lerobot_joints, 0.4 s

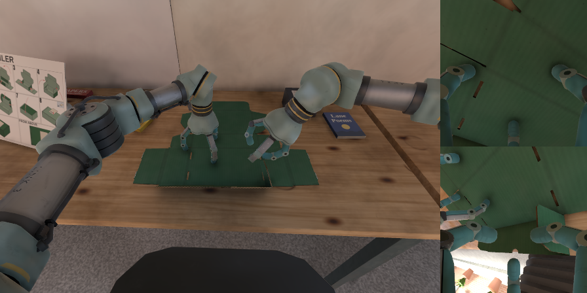R joints 96 39 -99 100 -87 68 5, 502 -79 106, -1 51 -86, -86 -45 -25, 48, tips 0 -32 133, 27 16 133, -28 16 133. L joints 82 11 -85 59 -134 109 -16, 610 72 17, -1 1 -100, 88 -48 -1, 113, tips 0 65 147, 56 -32 147, -56 -32 147. Torso joints 284. Base. Head 2 45. Camera 104 1 522, 71 2 -70, 3 -100 0
{"right_j1.pos": 96.5, "right_j2.pos": 39.2, "right_j3.pos": -99.4, "right_j4.pos": 100.2, "right_j5.pos": -86.8, "right_j6.pos": 68.4, "right_j7.pos": 4.6, "right_grip.pos": 34, "right_thumb_x.pos": 0.0, "right_thumb_y.pos": -31.6, "right_thumb_z.pos": 132.8, "right_index_x.pos": 27.5, "right_index_y.pos": 16.1, "right_index_z.pos": 132.8, "right_middle_x.pos": -27.6, "right_middle_y.pos": 16.1, "right_middle_z.pos": 132.7, "left_j1.pos": 82.2, "left_j2.pos": 11.1, "left_j3.pos": -84.6, "left_j4.pos": 59.3, "left_j5.pos": -133.7, "left_j6.pos": 109.2, "left_j7.pos": -16.1, "left_grip.pos": 80, "left_thumb_x.pos": 0.0, "left_thumb_y.pos": 64.6, "left_thumb_z.pos": 146.8, "left_index_x.pos": 56.2, "left_index_y.pos": -32.3, "left_index_z.pos": 147.1, "left_middle_x.pos": -55.9, "left_middle_y.pos": -32.2, "left_middle_z.pos": 146.7, "t1.pos": 283.8, "forward.pos": 0.0, "left.pos": 0.0, "turn_left.pos": 0.0, "pan.pos": 1.9, "tilt.pos": 44.6}

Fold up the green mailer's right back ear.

{"right_j1.pos": 97.9, "right_j2.pos": 31.7, "right_j3.pos": -105.1, "right_j4.pos": 77.1, "right_j5.pos": -87.5, "right_j6.pos": 80.1, "right_j7.pos": -14.7, "right_grip.pos": 33, "right_thumb_x.pos": 0.0, "right_thumb_y.pos": -31.2, "right_thumb_z.pos": 133.5, "right_index_x.pos": 27.7, "right_index_y.pos": 16.3, "right_index_z.pos": 132.9, "right_middle_x.pos": -27.1, "right_middle_y.pos": 15.3, "right_middle_z.pos": 132.1, "left_j1.pos": 80.1, "left_j2.pos": 11.5, "left_j3.pos": -84.3, "left_j4.pos": 60.1, "left_j5.pos": -134.4, "left_j6.pos": 107.2, "left_j7.pos": -14.8, "left_grip.pos": 78, "left_thumb_x.pos": 0.0, "left_thumb_y.pos": 65.4, "left_thumb_z.pos": 146.3, "left_index_x.pos": 47.2, "left_index_y.pos": -29.3, "left_index_z.pos": 148.8, "left_middle_x.pos": -58.9, "left_middle_y.pos": -36.0, "left_middle_z.pos": 146.8, "t1.pos": 283.1, "forward.pos": 0.0, "left.pos": 0.0, "turn_left.pos": 0.0, "pan.pos": 1.8, "tilt.pos": 44.5}
